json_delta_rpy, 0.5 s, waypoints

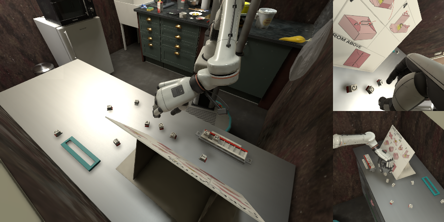R 734 -113 108, -30 -30 -91, 61 -79 5, 25, tips 21 34 176, 21 99 178, 9 61 105, -14 57 93, -30 55 85. Base. Camera 1152 39 585, -65 -24 -72, -34 94 1

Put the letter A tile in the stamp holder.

{"arm": {"position": {"x": 6.2, "y": -89.0, "z": -41.6}, "rotation": {"roll": 5.1, "pitch": -7.5, "yaw": -19.7}, "thumb": {"thumb_x": -0.1, "thumb_y": -0.5, "thumb_z": 0.0}, "index": {"index_x": 0.5, "index_y": -1.0, "index_z": -0.2}, "middle": {"middle_x": -0.2, "middle_y": 0.7, "middle_z": 0.1}, "ring": {"ring_x": -0.1, "ring_y": -0.2, "ring_z": -0.2}, "little": {"little_x": 0.4, "little_y": 0.0, "little_z": 0.0}}}
